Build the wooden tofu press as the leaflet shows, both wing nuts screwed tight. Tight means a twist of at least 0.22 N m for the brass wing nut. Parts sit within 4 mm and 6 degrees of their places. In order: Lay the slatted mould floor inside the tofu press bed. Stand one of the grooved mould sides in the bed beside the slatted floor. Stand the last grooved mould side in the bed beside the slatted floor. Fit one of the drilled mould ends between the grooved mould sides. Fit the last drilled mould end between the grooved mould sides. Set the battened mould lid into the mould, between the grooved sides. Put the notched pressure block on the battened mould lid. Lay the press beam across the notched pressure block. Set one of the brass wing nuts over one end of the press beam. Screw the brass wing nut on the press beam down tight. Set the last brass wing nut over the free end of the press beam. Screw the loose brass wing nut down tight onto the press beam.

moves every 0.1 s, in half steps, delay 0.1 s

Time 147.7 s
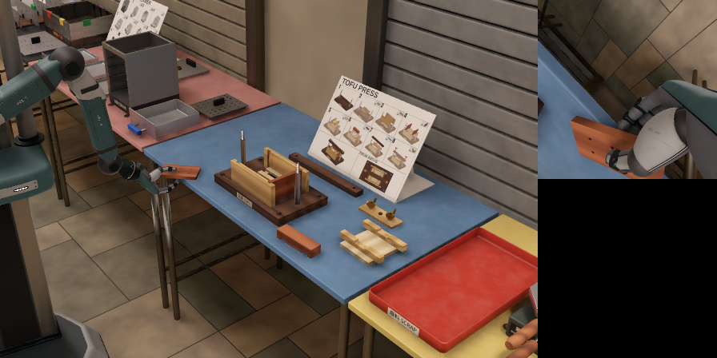C531 R417786738579499562508599490024t515526624i521565626m504565625e355671700

Rt500505500i500494500m500495500
Rt500505500i500494500m500495500
Rt500505500i500494500m500495500
Rt500505500i500497500m500495500
Rt499500500i500499499m500495500
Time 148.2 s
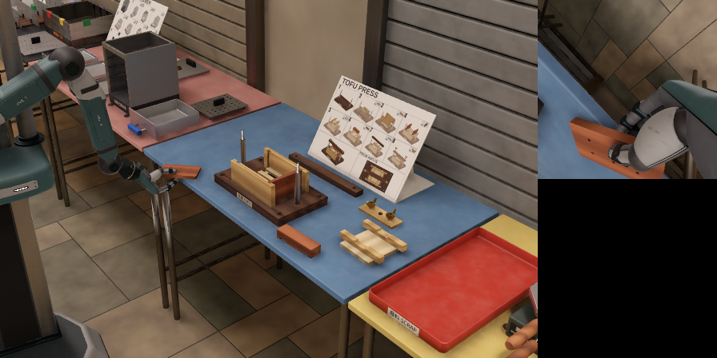C531 R417786738579500562508599490010t516532625i522557626m505557625e355671700

Rm500497500
Rt500509497i499492497m500498498
Rt502518495i499488497m500497498
Rt502523492i499486495m500495497
Rt502521493
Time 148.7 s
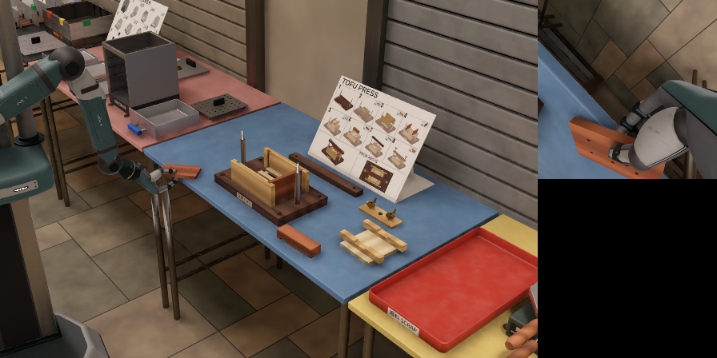C531 R417786738579500562508599491007t515533625i522556626m504555625e355671700

Ri498485494m500494497
hold
hold
R500490500
R500480500
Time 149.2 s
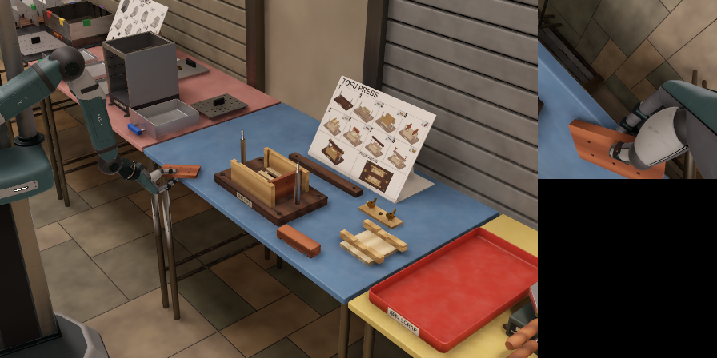C531 R417786738579500562508599491007t515534625i521556626m504555625e355671700

R500468500
R500458500
R506446505
R513434509
R521424515498498499500
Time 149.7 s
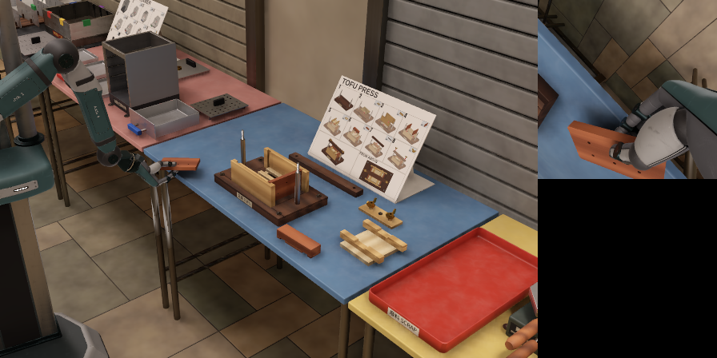C531 R418777738579499562508599490007t515534625i521555626m504555625e351664698

R526418519497496498500
R536420519490492493500
R541430515482488487500
R543446509477484483500
R539462504474482481500
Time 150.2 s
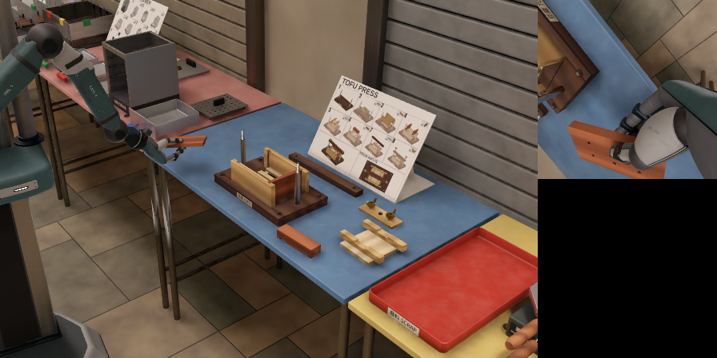C531 R426757742575501566513598484007t514534625i521555626m504555625e344652693

R536472502474482481500
R537472500474482481500
R537472500474482481500
R537470500474482481500
R537472500473482483500
